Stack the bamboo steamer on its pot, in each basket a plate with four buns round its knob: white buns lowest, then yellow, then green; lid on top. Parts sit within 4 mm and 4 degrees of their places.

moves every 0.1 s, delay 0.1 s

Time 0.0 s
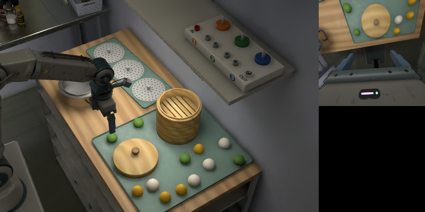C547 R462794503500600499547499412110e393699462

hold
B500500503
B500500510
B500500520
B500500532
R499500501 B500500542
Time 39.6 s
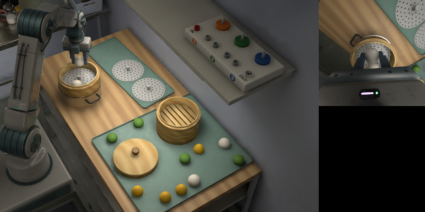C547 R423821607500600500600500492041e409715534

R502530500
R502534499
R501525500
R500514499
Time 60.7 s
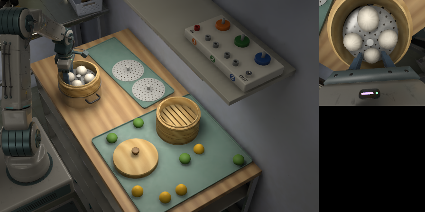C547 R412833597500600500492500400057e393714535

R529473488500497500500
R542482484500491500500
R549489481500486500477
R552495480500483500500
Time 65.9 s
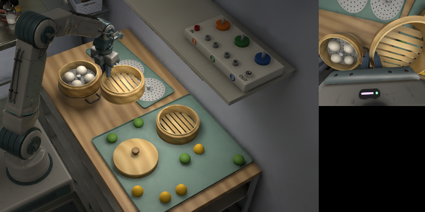C547 R452812581500600500582500443011e414707518

R459499515
R471505510
R486506505
R495502502
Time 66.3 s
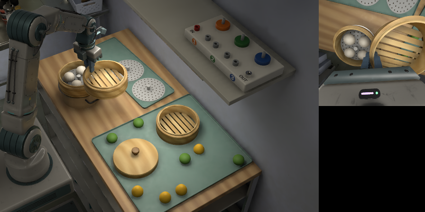C547 R437812586500600500582500443011e408706518

hold
hold
R487500510
R473500520
R460500529
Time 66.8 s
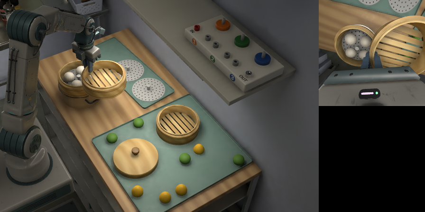C547 R435813588500600500582500443011e407706519

R455500532
R453500533
R455503532
R466507525
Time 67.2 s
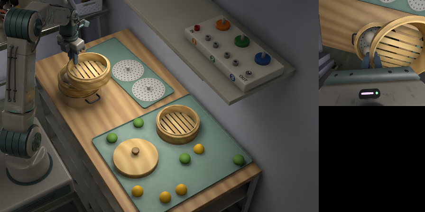C547 R417813601500600500582500443011e402709526

R478511516
R490511507
R497510502
R500509500
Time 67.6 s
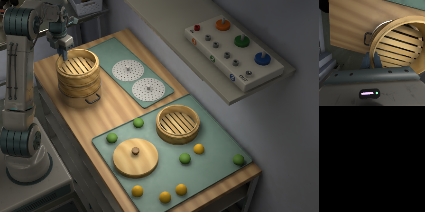C547 R406817608500600500582500443011e399713533

R501508499
R501505499
hold
hold
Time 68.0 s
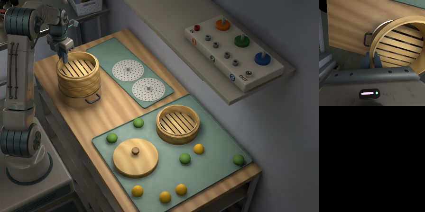C547 R406820608500600500582500443011e399714534

hold
R500500500500500500517
hold
hold
hold
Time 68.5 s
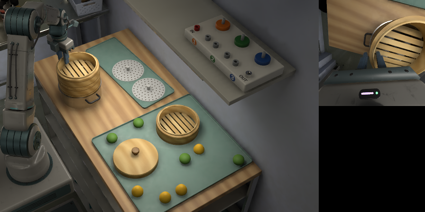C547 R406820608500600501582500443028e399714534

hold
hold
R501485500
R503471501
R514465505
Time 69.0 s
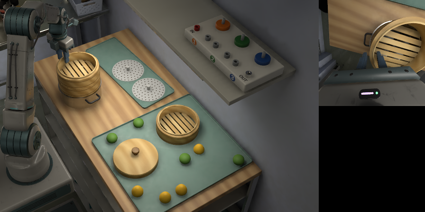C547 R406816608500600500582500443028e399713533

R526471510500500500512
R539483516
R546495518
R550505519
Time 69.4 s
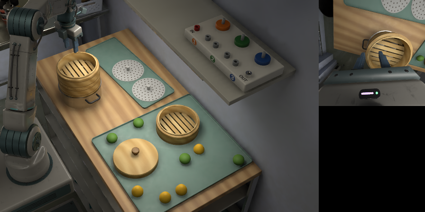C547 R418806613500600500582500443040e402713532

R550510520
R549513520
R547515519
R546519518
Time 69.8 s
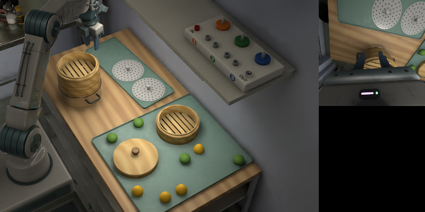C547 R439811622500600500582500443040e412721541

R546522518
R545525518
R542528517
R538533515
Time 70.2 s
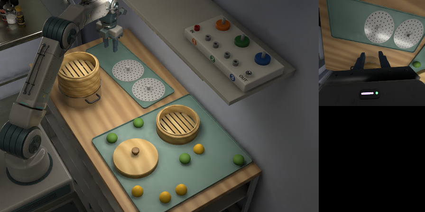C547 R457820630500600500582500443040e422735551

R534538513
R529543511
R521546508
R513541505
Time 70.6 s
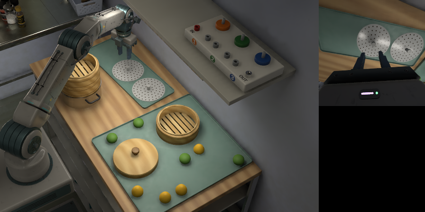C547 R471837635500600500582500443040e432754558

R506532503
R502517501
R500506500
hold
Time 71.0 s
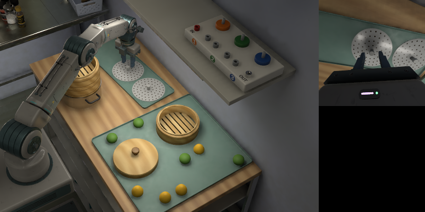C547 R473848636500600500582500443040e434764561

hold
R499514499
R498525498500500501481
R498522498
R500508500
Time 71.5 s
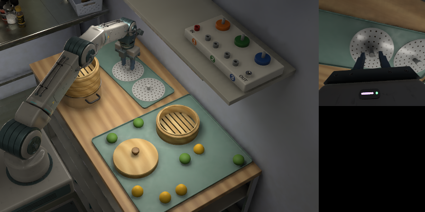C547 R473853635500600500582500443032e435766561

hold
hold
R500500500500500500479
hold
